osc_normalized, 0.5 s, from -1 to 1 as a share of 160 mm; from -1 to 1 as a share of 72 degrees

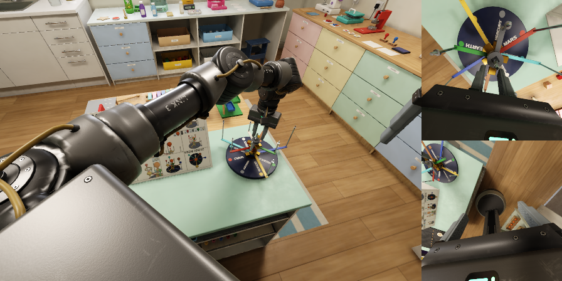R 441 -120 471, 0 0 -100, 0 -100 0, 110. L 662 200 122, -9 -1 -100, -10 100 0, 27. Base. Head 36 48. Camera 114 46 683, 54 39 -74, 59 -81 0

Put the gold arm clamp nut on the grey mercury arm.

[0.000, 0.000, 0.000, 0.000, 0.000, 0.000, -1.00, -0.076, 0.043, 0.394, 0.000, 0.000, -0.007, 0.51, 0.000, 0.000, 0.000, 0.000, 0.000]
